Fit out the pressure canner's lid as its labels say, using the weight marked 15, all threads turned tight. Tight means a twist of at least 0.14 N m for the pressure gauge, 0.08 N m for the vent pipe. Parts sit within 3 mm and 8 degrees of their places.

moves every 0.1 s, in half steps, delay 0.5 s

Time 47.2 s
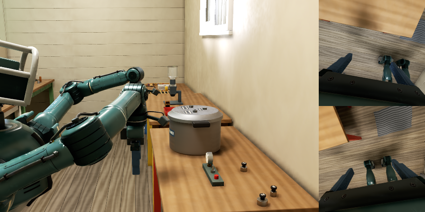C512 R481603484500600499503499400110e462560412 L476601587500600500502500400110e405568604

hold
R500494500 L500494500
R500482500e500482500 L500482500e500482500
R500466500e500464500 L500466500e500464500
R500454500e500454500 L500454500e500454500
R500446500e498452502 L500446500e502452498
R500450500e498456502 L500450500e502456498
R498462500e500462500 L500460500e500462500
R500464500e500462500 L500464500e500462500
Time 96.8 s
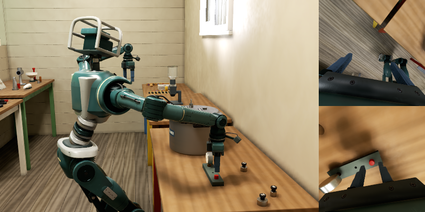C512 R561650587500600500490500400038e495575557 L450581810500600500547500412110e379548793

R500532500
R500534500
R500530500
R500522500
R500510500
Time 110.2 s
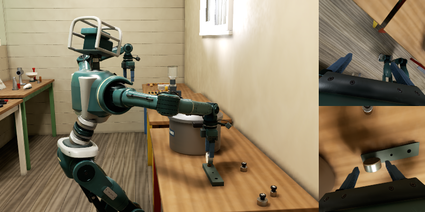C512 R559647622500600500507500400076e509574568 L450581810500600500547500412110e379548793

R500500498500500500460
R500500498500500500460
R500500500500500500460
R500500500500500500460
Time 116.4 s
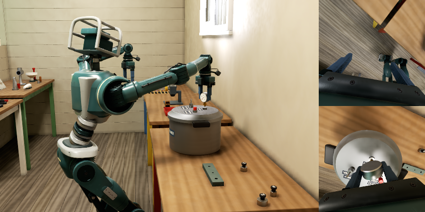C512 R563595706500600500560500420054e524553643 L450581810500600500547500412110e379548793

R500500500
hold
hold
hold
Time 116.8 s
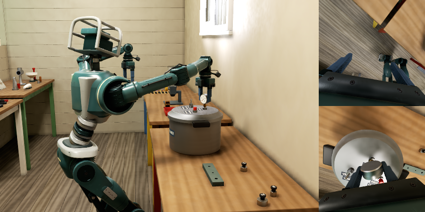C512 R563597706500600500560500420055e525554643 L450581810500600500547500412110e379548793

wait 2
R500500498500544500500
R500500500500588500500
R500502500500606500500
R500502500500606500500
R500502500500606500500
R500502500502602500500
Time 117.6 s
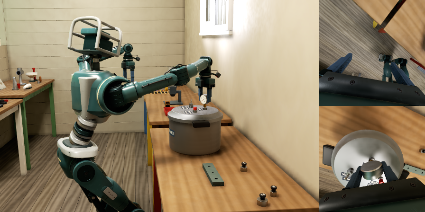C512 R563597706500600500560500420054e525554642 L450581810500600500547500412110e379548793

R500502500502578500500
R500502500502550500500
R500502500502538500500
R500502500502536500500
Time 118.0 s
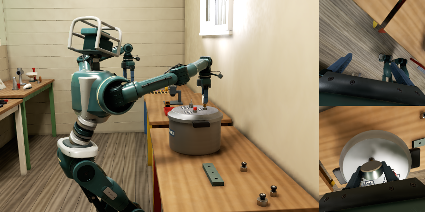C512 R563597706500600500494500400054e524554643 L450581810500600500547500412110e379548793

R500502500502534500500
R500502500502538500500
R500502500502564500500
R500502500502592500500e500492498
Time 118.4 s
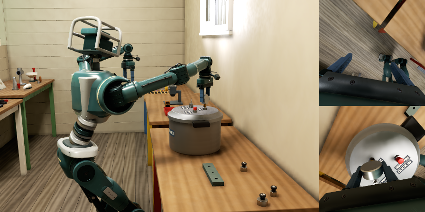C512 R563597706500600499442500418054e524553643 L450581810500600500547500412110e379548793

R500502500502604500500
R502502500502606500500
R502502500502606500500
R502502500500606500500
